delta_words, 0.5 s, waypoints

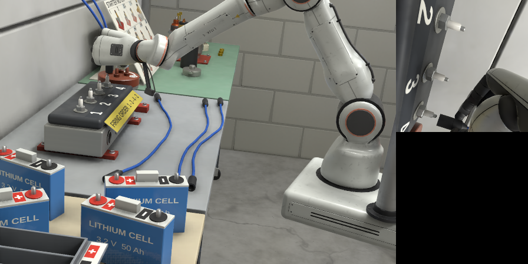R -256 381 1674, -21 29 93, -98 -10 -19, 8, tips 20 41 177, 23 77 179, 9 64 89, -14 61 80, -31 59 72. Base. Camera 592, 3 34 94, 100 -9 0

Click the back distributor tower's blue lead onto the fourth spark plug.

R left 3 down 15 tipleft 2 close 8t507539486i508462482m500500500r500500500l501500501 B500500500
